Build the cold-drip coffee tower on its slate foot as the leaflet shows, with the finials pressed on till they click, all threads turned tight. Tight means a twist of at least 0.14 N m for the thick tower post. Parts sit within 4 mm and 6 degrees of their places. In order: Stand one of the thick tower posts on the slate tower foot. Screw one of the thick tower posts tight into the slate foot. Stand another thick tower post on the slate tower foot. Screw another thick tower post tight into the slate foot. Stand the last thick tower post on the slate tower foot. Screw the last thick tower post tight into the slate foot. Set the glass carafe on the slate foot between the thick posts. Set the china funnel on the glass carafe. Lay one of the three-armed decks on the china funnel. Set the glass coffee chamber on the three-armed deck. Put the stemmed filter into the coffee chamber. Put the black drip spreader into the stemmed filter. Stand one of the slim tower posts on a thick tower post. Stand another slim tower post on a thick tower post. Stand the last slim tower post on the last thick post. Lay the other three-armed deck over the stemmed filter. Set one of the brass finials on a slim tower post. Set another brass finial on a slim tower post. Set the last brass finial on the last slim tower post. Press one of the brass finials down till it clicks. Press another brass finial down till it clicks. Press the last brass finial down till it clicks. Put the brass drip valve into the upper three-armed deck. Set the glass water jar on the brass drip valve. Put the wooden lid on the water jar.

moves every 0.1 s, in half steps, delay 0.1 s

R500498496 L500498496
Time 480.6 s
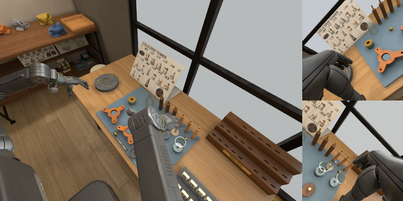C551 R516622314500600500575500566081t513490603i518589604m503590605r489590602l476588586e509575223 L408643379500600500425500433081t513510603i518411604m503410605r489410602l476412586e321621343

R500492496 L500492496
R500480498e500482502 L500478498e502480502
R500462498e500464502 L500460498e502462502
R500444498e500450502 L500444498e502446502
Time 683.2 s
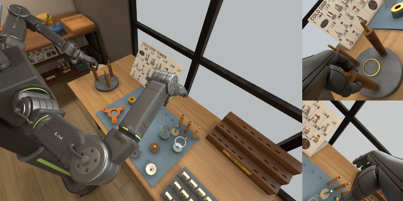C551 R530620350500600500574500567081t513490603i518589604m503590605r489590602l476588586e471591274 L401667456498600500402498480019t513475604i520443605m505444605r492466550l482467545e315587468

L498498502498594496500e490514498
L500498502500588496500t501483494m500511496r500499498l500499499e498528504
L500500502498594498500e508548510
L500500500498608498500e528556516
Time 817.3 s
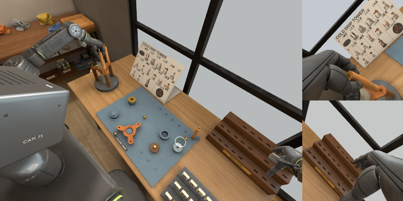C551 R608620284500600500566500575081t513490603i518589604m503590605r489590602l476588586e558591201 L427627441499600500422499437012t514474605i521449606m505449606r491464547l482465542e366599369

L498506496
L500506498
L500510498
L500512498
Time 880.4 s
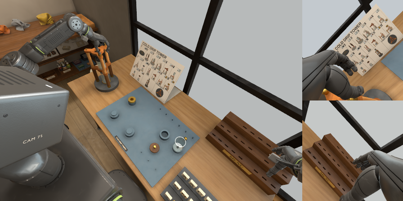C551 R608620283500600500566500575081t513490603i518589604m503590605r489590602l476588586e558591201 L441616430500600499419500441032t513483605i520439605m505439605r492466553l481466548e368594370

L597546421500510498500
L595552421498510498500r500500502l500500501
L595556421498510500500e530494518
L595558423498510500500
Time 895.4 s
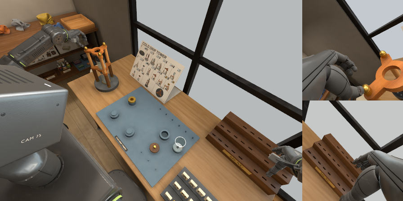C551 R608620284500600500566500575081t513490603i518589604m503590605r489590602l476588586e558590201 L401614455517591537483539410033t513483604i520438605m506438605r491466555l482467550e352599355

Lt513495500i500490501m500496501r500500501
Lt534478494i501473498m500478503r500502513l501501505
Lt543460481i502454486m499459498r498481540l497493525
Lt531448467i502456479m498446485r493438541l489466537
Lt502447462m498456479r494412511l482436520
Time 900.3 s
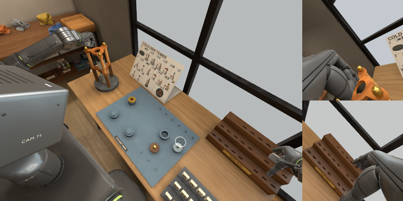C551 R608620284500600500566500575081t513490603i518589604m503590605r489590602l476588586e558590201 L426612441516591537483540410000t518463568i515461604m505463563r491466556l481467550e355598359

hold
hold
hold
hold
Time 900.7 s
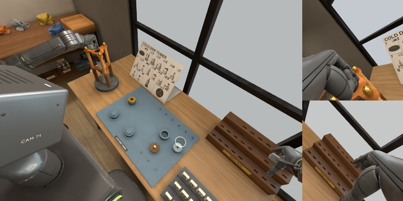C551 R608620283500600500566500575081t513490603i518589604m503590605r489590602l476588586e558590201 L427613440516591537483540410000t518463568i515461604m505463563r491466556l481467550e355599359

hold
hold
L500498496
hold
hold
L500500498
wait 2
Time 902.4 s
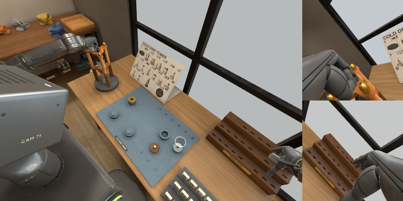C551 R608620283500600500566500575081t513490603i518589604m503590605r489590602l476588586e558590201 L427617440516591537483540410000t518463568i515461604m505463563r491466556l481467550e354599359

L498514498
L498514498
L498512498
L498512498
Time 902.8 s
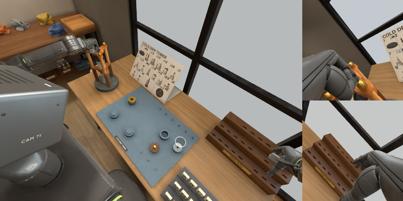C551 R608620283500600500566500575081t513490603i518589604m503590605r489590602l476588586e558590201 L427619440516591537483540410000t518463568i515461604m505463563r491466556l481467550e354599358

L498514498i500499500
L498520500i500499500
L498524500i500499500
L498528502
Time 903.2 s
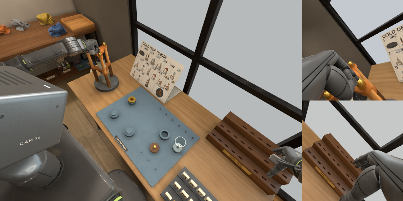C551 R608620283500600500566500575081t513490603i518589604m503590605r489590602l476588586e558590201 L427620439517591538483540410000t518463568i514459605m505463563r491466556l481467550e354599358

L498530504
L498502504498500500500
Li500502499
hold
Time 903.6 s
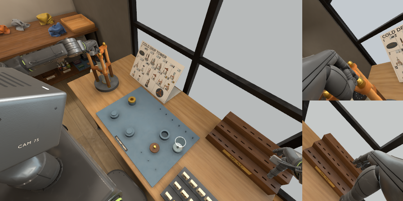C551 R608620283500600500566500575081t513490603i518589604m503590605r489590602l476588586e558590201 L427620439517591538483541410000t518463568i514460605m505463563r491466556l481467550e354599358

hold
Li500500499
hold
L498488500
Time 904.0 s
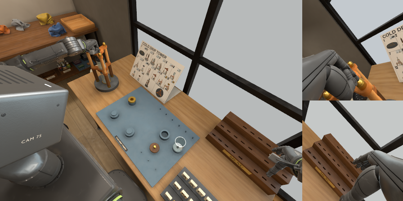C551 R608620283500600500566500575081t513490603i518589604m503590605r489590602l476588586e558590201 L427620440517591538483540410000t518463568i515461604m505463563r491466556l481467550e354599358

L498462502498500502500
L500446514
L501446536i500499500
L501462566i500499500
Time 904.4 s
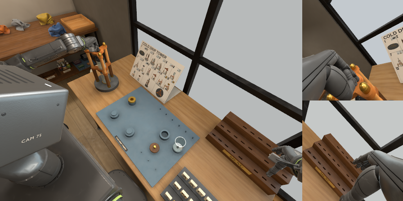C551 R608620284500600500566500575081t513490603i518589604m503590605r489590602l476588586e558590201 L427614441516592537483539410000t518463568i515462604m505463563r491466556l481467550e356598360

L501478596i500499500
L502492614i500499500
L502502616i500499500
L499510596i500499500
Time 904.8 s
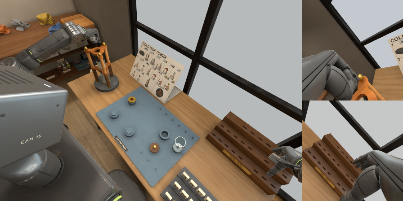C551 R608620284500600500566500575081t513490603i518589604m503590605r489590602l476588586e558590201 L427610458516592536483538409000t518463568i515462604m505463563r491466556l481467550e367599369

L499514564i499500500
L496512534i499500500
L498508514i500499501
Li500498501
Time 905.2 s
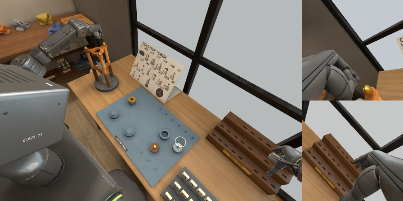C551 R608620284500600500566500575081t513490603i518589604m503590605r489590602l476588586e558590201 L427613469516592536483539409000t518463568i515462604m505463563r491466556l481467550e372599373

hold
hold
hold
L498500498
L498504496
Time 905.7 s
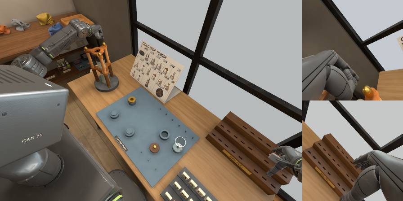C551 R608620284500600500566500575081t513490603i518589604m503590605r489590602l476588586e558590201 L427613470516592537483539410000t518463568i515460605m505463563r491466556l481467550e372600373

L498510496
L498512498
L498514498
L498512498
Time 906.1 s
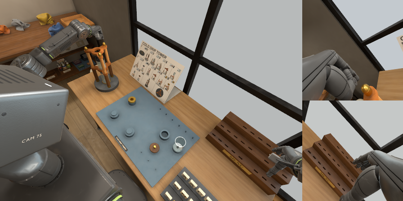C551 R608619283500600500566500575081t513490603i518589604m503590605r489590602l476588586e558590201 L427615470516592537483539410000t518463568i515460605m505463563r491466556l481467550e372600373

L500512496
L500512496
L500514496
L498514498
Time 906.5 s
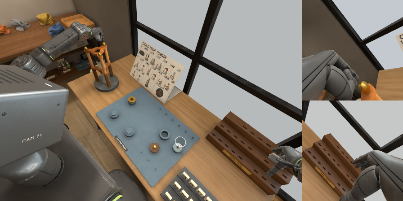C551 R608620284500600500566500575081t513490603i518589604m503590605r489590602l476588586e558590201 L427617470516592537483539410000t518463568i515460605m505463563r491466556l481467550e371600373

L498512498
L498512498
L500512498
L500514498
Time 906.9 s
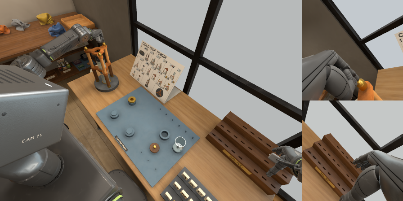C551 R608619283500600500566500575081t513490603i518589604m503590605r489590602l476588586e558590201 L427619470516591537483540410000t518463568i515460605m505463563r491466556l481467550e371601372

L498518498
L498522500i500501500
L498526502
L496530504498500500500i500504499
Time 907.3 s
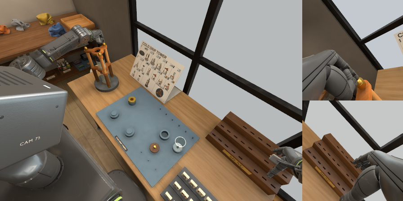C551 R608620283500600500566500575081t513490603i518589604m503590605r489590602l476588586e558590201 L427620469517591538483540410000t518463568i514456606m505463563r491466556l481467550e371601372

L498502504500500500500
L496502506498500500500
Li501506498
Li501505498
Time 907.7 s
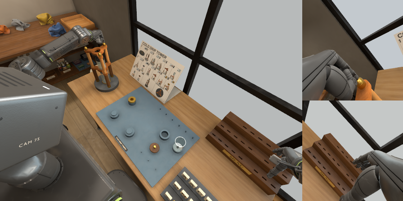C551 R608620283500600500566500575081t513490603i518589604m503590605r489590602l476588586e558590201 L428620469517591538483541410000t518463568i514459605m505463563r491466556l481467550e371601372

Li500503499
hold
Li500502499
L498500500i500502499
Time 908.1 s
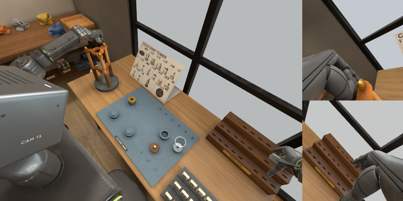C551 R608620283500600500566500575081t513490603i518589604m503590605r489590602l476588586e558590201 L427620469517591538483540410000t518463568i515461604m505463563r491466556l481467550e371601372

L498490500498500502500i500502499
L498488500
L498488500
Li500499501
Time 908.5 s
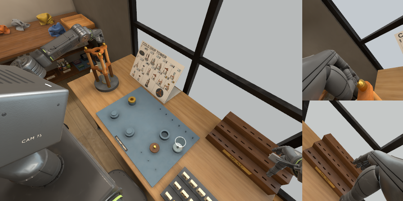C551 R608620284500600500566500575081t513490603i518589604m503590605r489590602l476588586e558590201 L427619470516592537483539410000t518463568i515462604m505463563r491466556l481467550e371601373

Li500498501
hold
hold
L502486494
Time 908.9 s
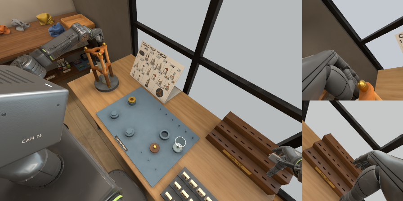C551 R608619283500600500566500575081t513490603i518589604m503590605r489590602l476588586e558590201 L427618470516592537483539410000t518463568i515460605m505463563r491466556l481467550e371601373

L506466488498502500500
L520464470496504502500
L535478447492508504500
L551510427488510506500
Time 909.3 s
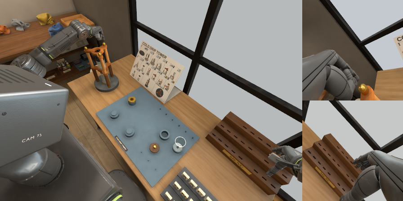C551 R608619284500600500566500575081t513490603i518589604m503590605r489590602l476588586e558590201 L430613465516592534480537409000t518463568i515460605m505463563r491466556l481467550e371600373

L561538415486512506500
L565562409486514506500
L565574409486514506500
L563584411484514508500
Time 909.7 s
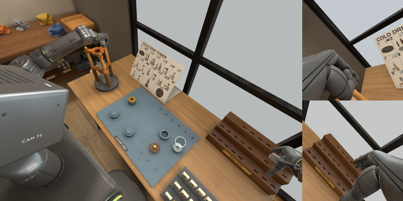C551 R608620283500600500566500575081t513490603i518589604m503590605r489590602l476588586e558590201 L441622450515595526472530409000t518463568i515460605m505463563r491466556l481467550e369601371

L561588415484514508500
L559592417486514508500
L557594421486514508500
L555598423486512508500e522512514
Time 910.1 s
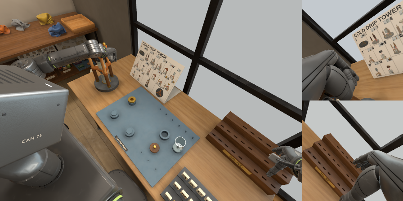C551 R608620283500600500566500575081t513490603i518589604m503590605r489590602l476588586e558590201 L453640434511598516463519409000t518463568i515460605m505463563r491466556l481467550e371604372

L553600425486512508500e524514514
L553600427488512506500e530520516
L551602427488512508500e534532516
L551604429488512508500e542536517
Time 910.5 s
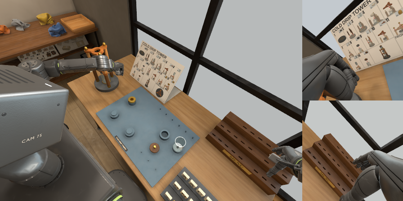C551 R608620283500600500566500575081t513490603i518589604m503590605r489590602l476588586e558590201 L461656423508599510457512411000t518463568i515460605m505463563r491466556l481467550e375607375

L549606431488512508500
L547606433490512508500
L545604435490512508500
L537594447492510506500
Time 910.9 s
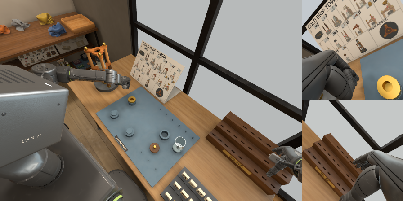C551 R608620283500600500566500575081t513490603i518589604m503590605r489590602l476588586e558590201 L471677410502600502449503414000t518463568i515460605m505463563r491466556l481467550e384615377

L527576460494506504500
L516550476496504502500
hold
L500506496
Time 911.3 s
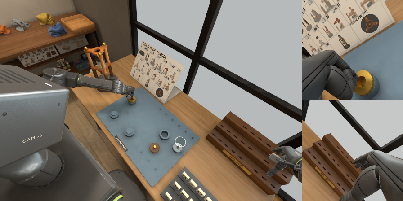C551 R608620283500600500566500575081t513490603i518589604m503590605r489590602l476588586e558590201 L474685406500600500447500415000t518463568i515460605m505463563r491466556l481467550e388620378

hold
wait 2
Lt500500503i499496501m500500501
Lt499504519i499482504m499499513
Lt497521534i501467503m499488530
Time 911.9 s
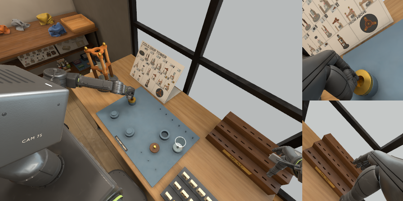C551 R608620283500600500566500575081t513490603i518589604m503590605r489590602l476588586e558590201 L474685406500600500447500415000t517464579i514451607m504464570r491466556l481467550e388620378

Lt495541532i502459500m500462539l501500500
Lt496543517i503468497m501451528
Lt498528503m501465513
Lt499514498i504490497m501478501
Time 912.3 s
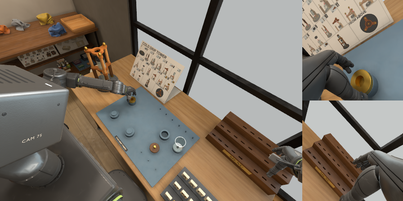C551 R608620283500600500566500575081t513490603i518589604m503590605r489590602l476588586e558590201 L474685406500600500447500415075t513505604i517416606m505419606r491466556l482467550e388620378

hold
hold
hold
Lt500499500i500499500m500501500
L498508500t500494501i500504500m500507500
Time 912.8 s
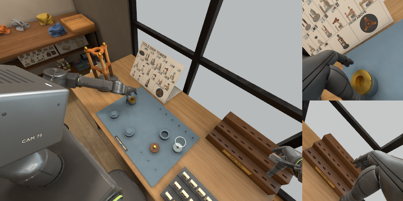C551 R608620283500600500566500575081t513490603i518589604m503590605r489590602l476588586e558590201 L474685406500600500447500415081t512510603i520414605m505411605r491467556l482467550e388620378

L500518500500500502500t500491501m500510500
L500526500t500492501i500504500m500505500
L500526500t500496501i500502500
L498518500t500491501i500504500m500504500r500500499
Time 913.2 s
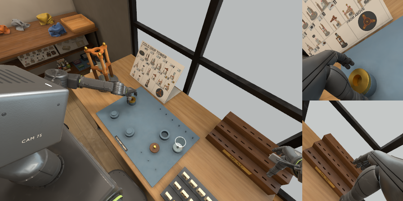C551 R608620283500600500566500575081t513490603i518589604m503590605r489590602l476588586e558590201 L474689406499600499447499415071t513502605i520419605m505418605r491467556l482467550e390621378

Lt500499500i500502500m500503500
Lt500496500i500502500m500503500
Lt500503499i501500500
hold
Lt500499500i500502500m500503500r500500501
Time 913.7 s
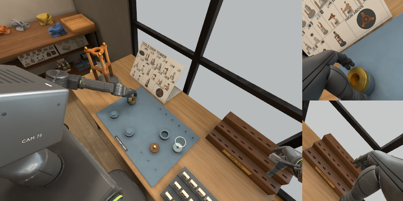C551 R608620283500600500566500575081t513490603i518589604m503590605r489590602l476588586e558590201 L474690406500600500447499415065t513498605i520421606m505421605r491467555l482467550e390622378

Lt500495500i500504500m500505500
Li500504500m500505500
Lt500496500i500504500m500505500
Lt500496500i500504500m500505500
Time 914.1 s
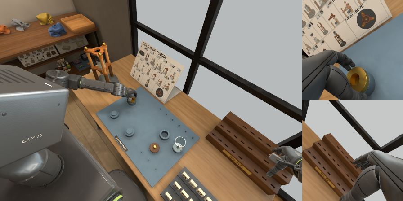C551 R608620283500600500566500575081t513490603i518589604m503590605r489590602l476588586e558590201 L474690406499600500447499415057t513495605i520425606m505426605r491467556l482467550e390622378

Lt500496500i500504500m500505500
Lt500496500i500504500m500505500
Lt500496500i500504500m500499500
Lt500501500i500505500m500499500
Lt500496500i500501500m500503500r500500499
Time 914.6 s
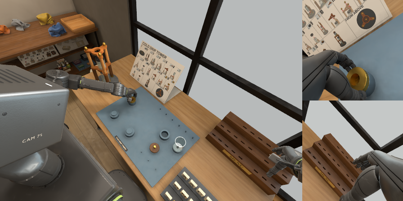C551 R608620283500600500566500575081t513490603i518589604m503590605r489590602l476588586e558590201 L474690406499600500447499415050t513492605i520430606m505429605r491467556l482467550e390622378

Lt500489499i499504500m500507499r500500498l501500498
Lt501481497i499507499m500509498r500500497
Lt501481497i499509499m500509498
Lt501481497i499510499m500510498r500500498l501500498
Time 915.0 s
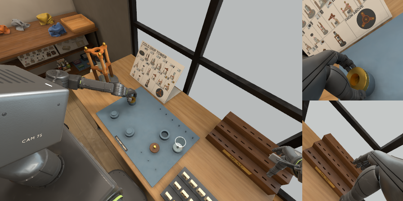C551 R608620283500600500566500575081t513490603i518589604m503590605r489590602l476588586e558590201 L474690406499600500447499415047t513490604i520431605m505430605r492467553l482467548e390622378

L498496500r500500498
L498478500r500500498l500500498
L498456500r500500498l500500498
L498432500e490468506
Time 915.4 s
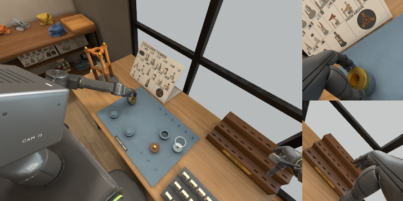C551 R608620284500600500566500575081t513490603i518589604m503590605r489590602l476588586e558590201 L474686406500600500447499415047t513490604i520431605m505430605r492467551l482467546e389621378

L496412500500498500500r500500498l500499498
L492394504500494500500
L486380510500490500500
L478374518500486500500r500499499l500499499
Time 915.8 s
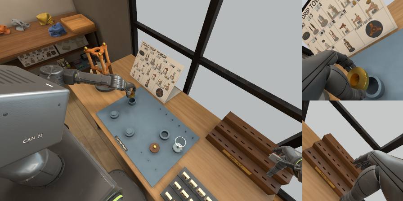C551 R608620283500600500566500575081t513490603i518589604m503590605r489590602l476588586e558590201 L473671407500600500450500414047t513490604i520431605m505430605r492467549l482466544e386614378

L472372524500486500500
L464374529500484500500
L460378535500484500500e480458496
L455380539500482500500r500499499e482458496
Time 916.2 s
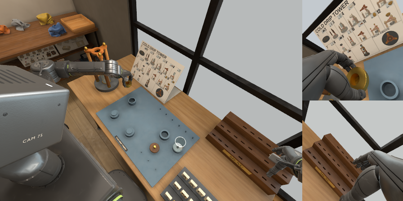C551 R608620283500600500566500575081t513490603i518589604m503590605r489590602l476588586e558590201 L468649412500600500458500409047t513490604i520431605m505430605r492466549l482465543e382607378

L451384543500482500500e482450496
Re500498502 L445386547500482502500e484444494
L443390549500480502500e484434490
L437394553500480500500e486428488
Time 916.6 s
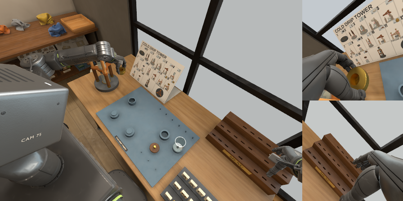C551 R608620283500600500566500575081t513490603i518589604m503590605r489590602l476588586e558590201 L459630420500600500468500405047t513490604i520431605m505430605r492465548l482465543e379597377

L435398555500478500500e484428484
L429404559500478500500r500499499e488432484
L425412563502478500500e492440484
L419424569502476500500e494452486
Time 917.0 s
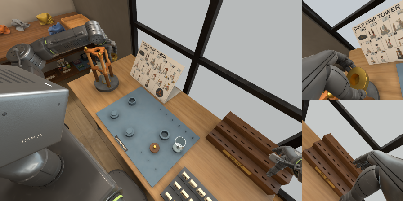C551 R608620283500600500566500575081t513490603i518589604m503590605r489590602l476588586e558590201 L447614430500600499481499402047t513490604i520431605m505430605r492464547l482465543e376586374

L413438575502476500500e498464490
L407458579502474502500e500478494
L403478581502474502500e504490500
L407504579502474502500e504502502
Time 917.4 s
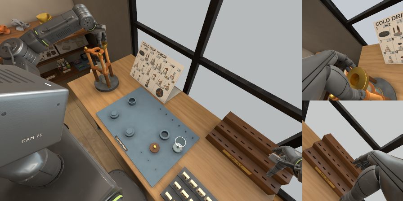C551 R608620283500600500566500575081t513490603i518589604m503590605r489590602l476588586e558590201 L431606444500600499496499400047t513490604i520431605m505430605r492464547l482465543e375581372

L417524571502476502500e506508506
L441542551502482502500
L464546531
L484534512502494500500
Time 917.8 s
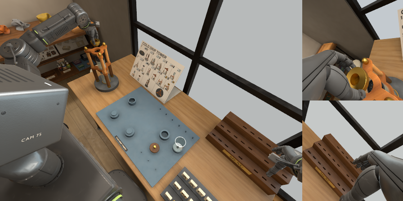C551 R608619284500600500566500575081t513490603i518589604m503590605r489590602l476588586e558590201 L420612455500600499507499400047t513490604i520431605m505430605r492464547l482465543e375583373

hold
hold
L500498496
hold
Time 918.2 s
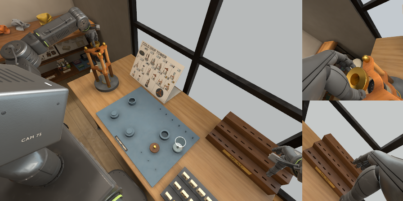C551 R608620284500600500566500575081t513490603i518589604m503590605r489590602l476588586e558590201 L419614455500600499508499400047t513490604i520431605m505430605r492464547l482465543e375584373

hold
L498502498502500502500
L498506498
L498510498500500502500
L498512498
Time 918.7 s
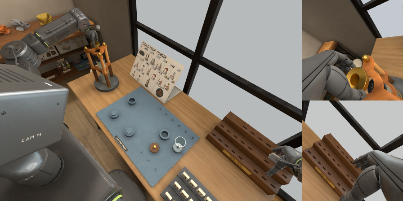C551 R608620284500600500566500575081t513490603i518589604m503590605r489590602l476588586e558590201 L419615455499600500509500400047t513490604i520431605m505430605r492464547l482465543e375585373

L498512498
L498512496
L498510496
L498510496
